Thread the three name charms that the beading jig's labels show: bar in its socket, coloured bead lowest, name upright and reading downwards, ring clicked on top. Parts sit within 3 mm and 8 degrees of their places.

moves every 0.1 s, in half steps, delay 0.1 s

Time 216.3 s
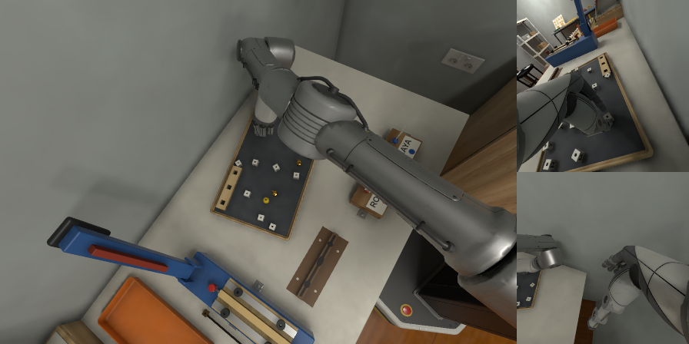C568 R541579381500600500437500577104t509490633i525612635m507613635r489613631e637547391 L472686353487599503522500598006t516466634i517434636m507453580r489457571e506598304

L503506497t500498500
Lt500496499i500506498m500500499r500500499
Lt501492497i501508496m500500496r500500497
Lt501491497i501507497
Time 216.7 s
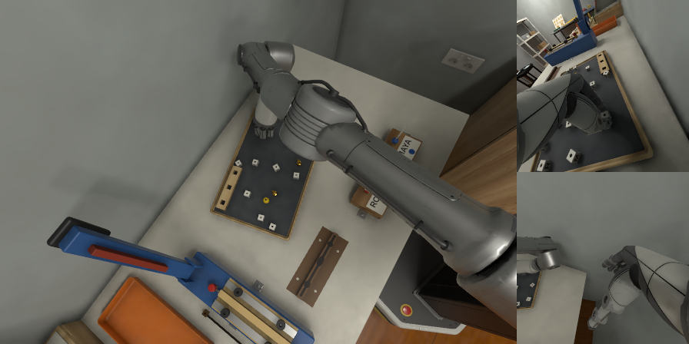C568 R541579381500600500437500577104t509490633i525612635m507613635r489613631e637547391 L472688353487599503522500598005t516466635i517437636m507453580r489457571e507599304

Lt501489497i501509497r500500497
Lt501490498m500500497r500500497
L503496497t501491498m500500497r500500497
L503490497
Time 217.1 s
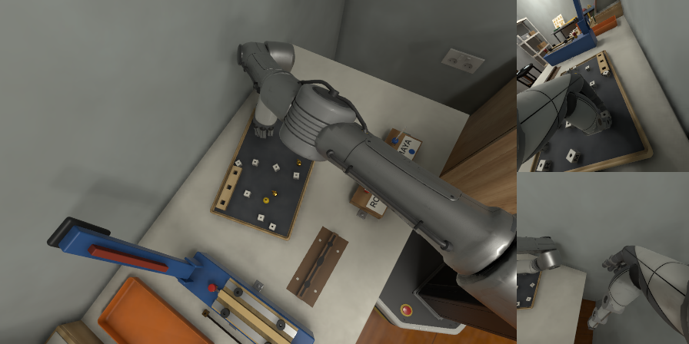C568 R541579381500600500437500577104t509490633i525612635m507613635r489613631e637547391 L472688353487599503522500598004t516464634i517437636m507453575r489457567e507599304

L503482497t501491498m500500497r500499497
L507466495500492500500
L514452489500484500500t501491498m500500497r500499497
L534446471500476500500
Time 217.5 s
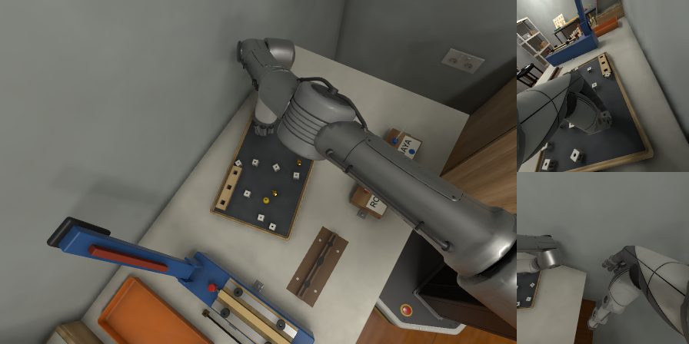C568 R541579381500600500437500577104t509490633i525612635m507613635r489613631e637547391 L473683352486599503518500598004t516465635i517437636m507452572r489456564e505594303

Re494504501 L555446457500472500500e476446475
L569454447500472500500m500500498r500499499
L575462442498472499500
L576470441498470496500
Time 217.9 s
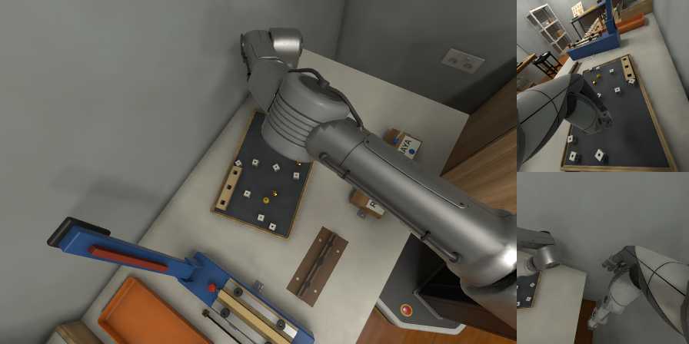C568 R541578381500600500437500577104t509490633i525612635m507613635r489613631e637547392 L485672343485599501499499600004t516465635i517437636m507452570r489455562e498581295

L575470442500470497500
L575472442498470499500
L578470442497470497500
L578470442497470497500
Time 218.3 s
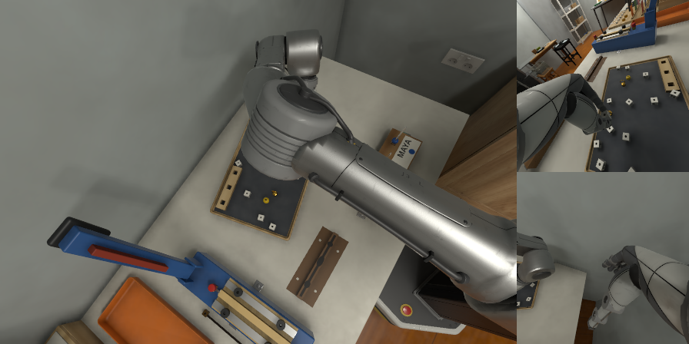C568 R541579381500600500437500577104t509490633i525612635m507613635r489613631e637547392 L501666331485599498477499597004t516465635i517437636m507452569r489454562e493575286

L576472441500470497500e484478466
L576472441500470497500
L578470442500470497500
L578470442498470499500
